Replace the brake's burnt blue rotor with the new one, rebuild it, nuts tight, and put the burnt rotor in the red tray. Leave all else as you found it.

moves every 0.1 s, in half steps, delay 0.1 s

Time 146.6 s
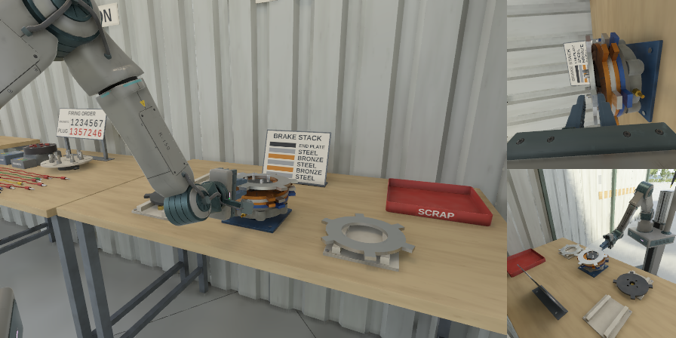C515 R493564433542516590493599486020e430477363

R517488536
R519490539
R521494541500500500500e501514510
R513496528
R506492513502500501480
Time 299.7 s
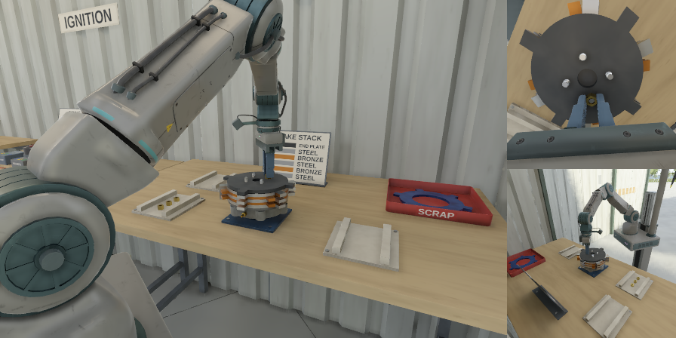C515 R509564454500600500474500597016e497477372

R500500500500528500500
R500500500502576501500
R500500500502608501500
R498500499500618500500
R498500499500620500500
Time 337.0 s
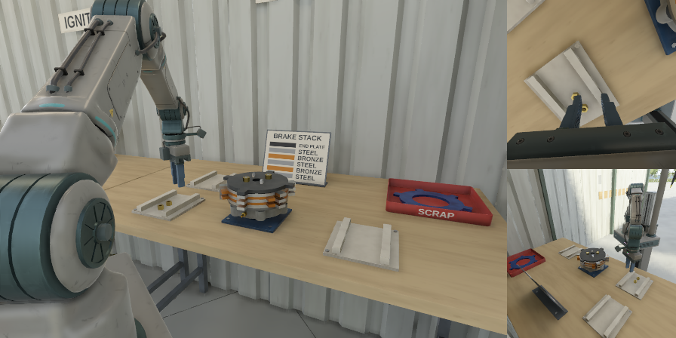C515 R436578470501600500574499433031e444479392

R448538520502434501500
R476518508502468501500
hold
hold
hold
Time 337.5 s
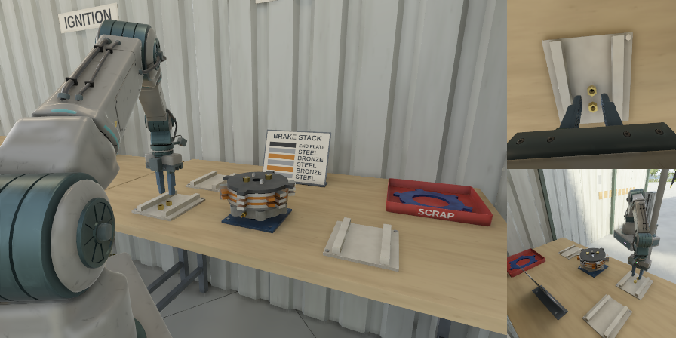C515 R429583472500600500591500458031e443484395

R503520502500502500500
R505540503500504500500
R503546502
R500536500
R500520500
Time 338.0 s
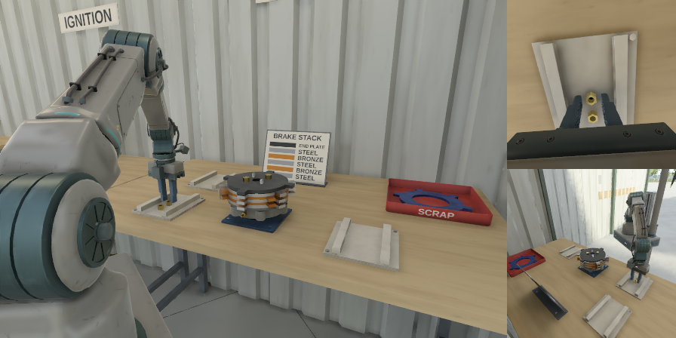C515 R429591473500600500590500456031e443489397

hold
R500500500
R501500498500500500470
R500500500
hold
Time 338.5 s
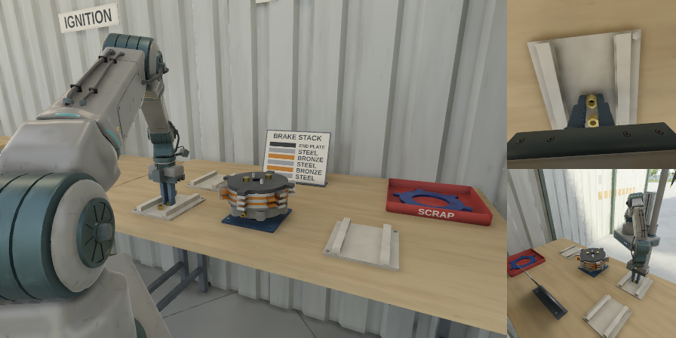C515 R429592473500600500590500456016e443489398

hold
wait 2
R501472498500486500500
R507444497500468500500
R526422493500440500500
R548418489500414500500
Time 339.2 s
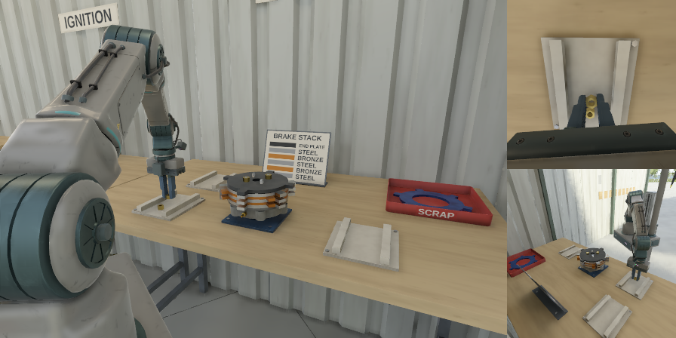C515 R431582472500600500598500479016e446484395

R568426485500398500500
R577442482498392499500
R582452483498390499500
R580454484500390500500
R582456483500390500500
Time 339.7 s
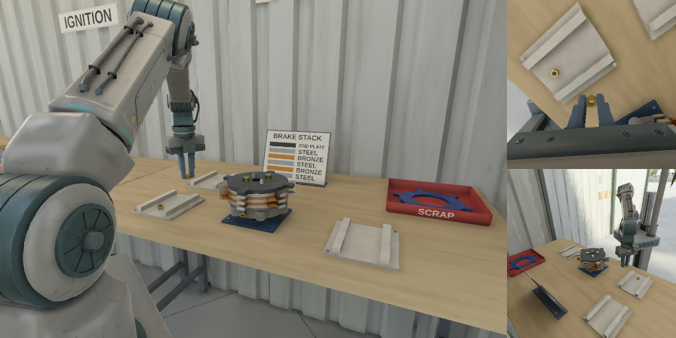C515 R451566469500600500571500570016e464476387

R583462481499390497500
R587470481501390498500
R587478481500390500500
R590486481500390500500
R593492480498390499500
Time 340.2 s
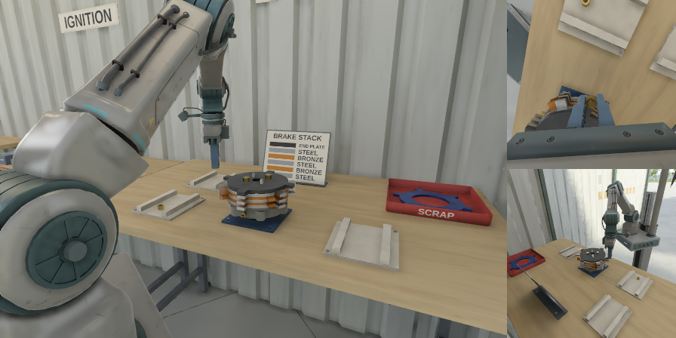C515 R475559464500600500477500597016e482474380

R595496480500390500500
R594500479500392500500
R583502481501404498500
R565500486501424498500
R536500493500456500500
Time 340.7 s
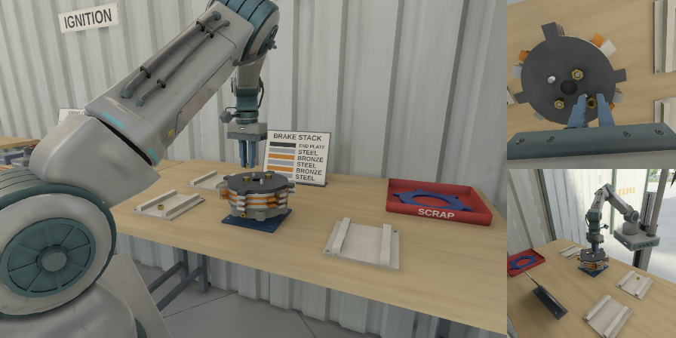C515 R497559459500600500409500542016e497479373

hold
R500500500
hold
R500502500500500500500
R497510501
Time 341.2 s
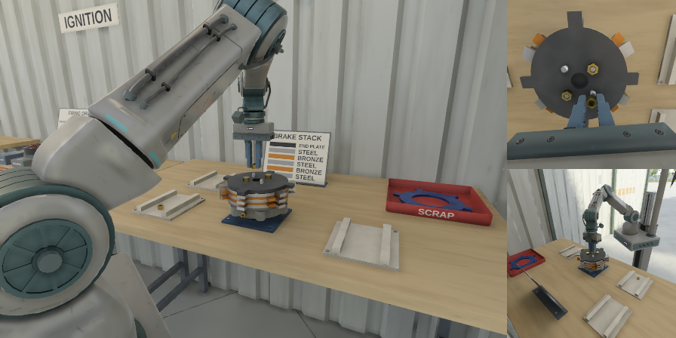C515 R499559459500600500407500536016e498479373

R495518504
R496518502
R499514502
R501512498
R501514498500508500500
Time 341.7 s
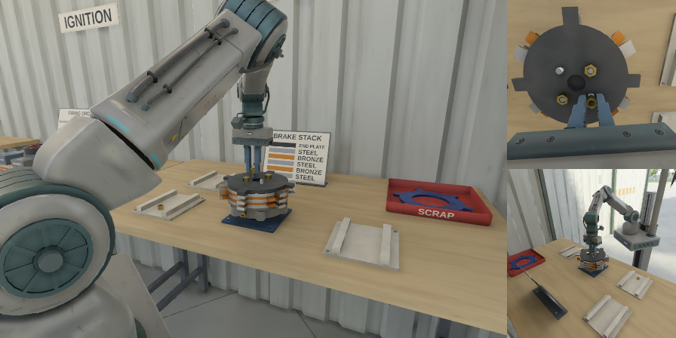C515 R498563459500600500407500536016e499481374

R500510500500548500500
R499502502500594500500
R500502500500616500500
R500502500500620500500
R500502500500622500500
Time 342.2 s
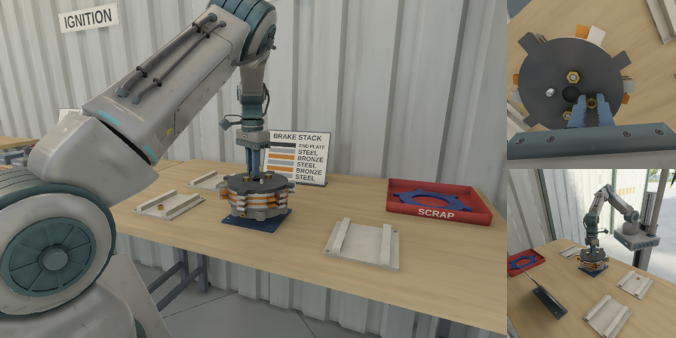C515 R498564459500600500461500592016e493478376

R500502500500622500500
R500502500500620500500
R501502498502620501500
R499502497502622501500
R499502497499622502500
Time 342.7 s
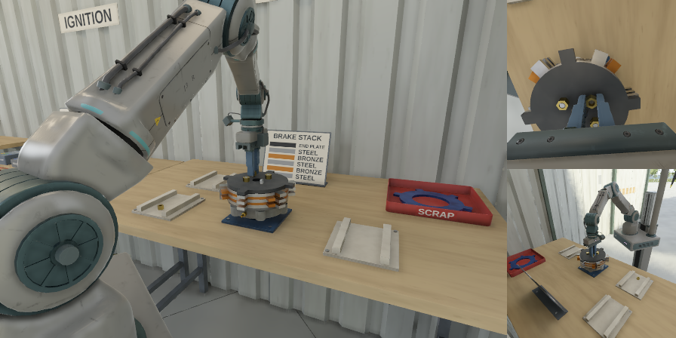C515 R498564460500600501566499575016e485474378

R499502497499620502500
R499502497499620502500
R498502496499620502500
R498502496499620502500
R498502496499622502500
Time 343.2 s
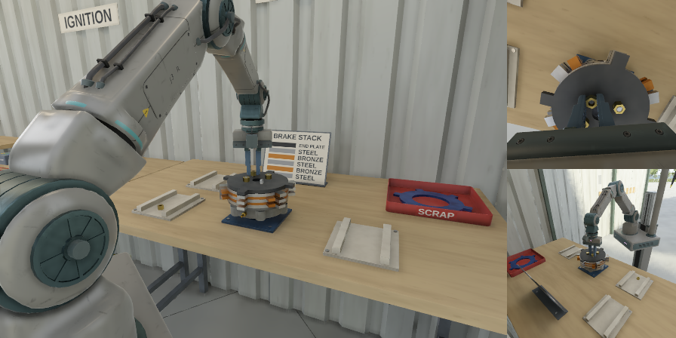C515 R499564460501600500599500484016e478473380

R497502498499622502500
R495502497499620502500
R495502497501620503500
R495502497501620503500
R494502498501620503500
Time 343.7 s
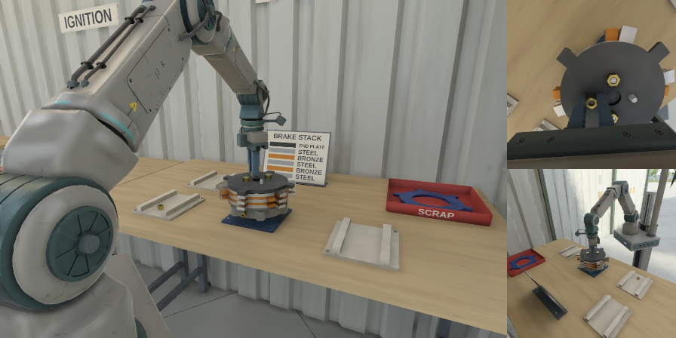C515 R499564459501600500517500401016e469472383

R494502498499620502500
R496502499499622502500
R496502499501622503500
R496502499502620501500
R494502501500620500500
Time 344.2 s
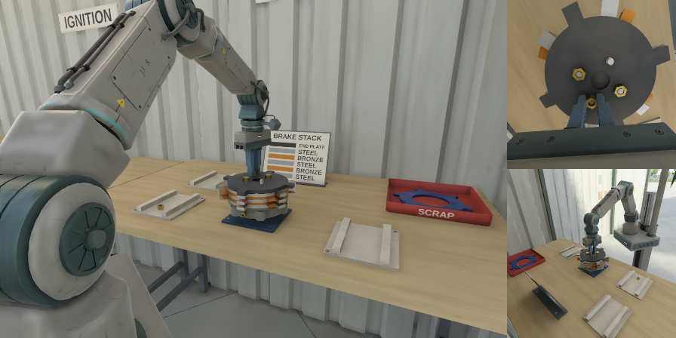C515 R499564459501600500418501443016e461473386

R494502501499614502500
R494502501502580501500
R496502502500542500500
R496502502500516500500
hold
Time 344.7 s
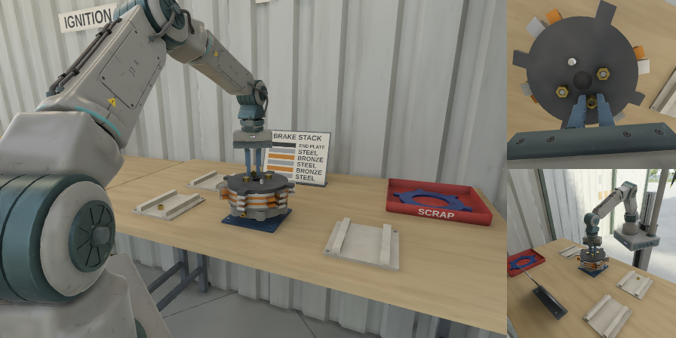C515 R499564459501600500400501502016e456475388

hold
R496502502500448500514
R496502502500398500500
R497502501500378500500
R501500498500378500500
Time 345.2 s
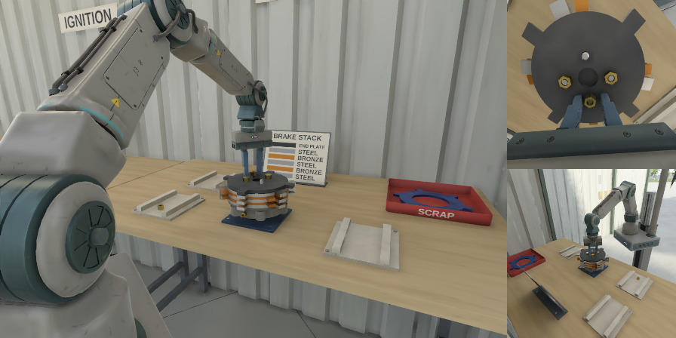C515 R498565459501600500416501446030e460474386

R501498498500378500500
R500498500500380500500
R500498500500380500500
R500498500500378500500
R500498500500378500500
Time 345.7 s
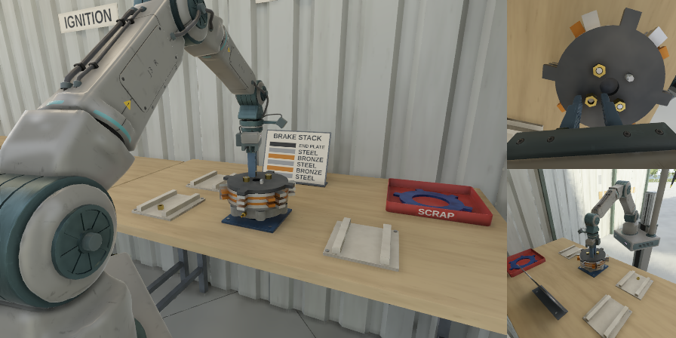C515 R498564459500600500513500401030e468472383

R500498500500380500500
R500500500500380500500
R501500498500380500500
R501500498499380497500
R500498500499380497500
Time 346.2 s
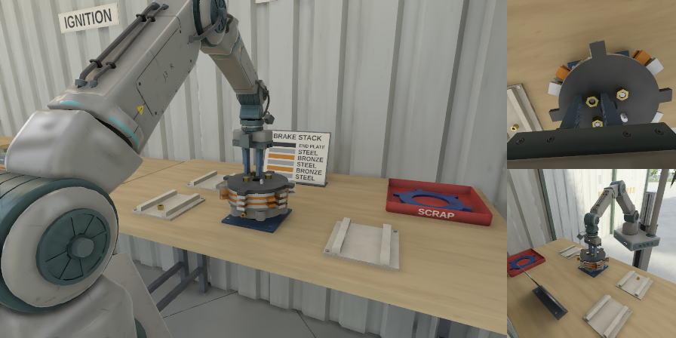C515 R498564459500600500595500468030e477472380

R500498500500378500500
R501500498500378500500
R501500498500380500500
R500498500500380500500
R500498500500380500500
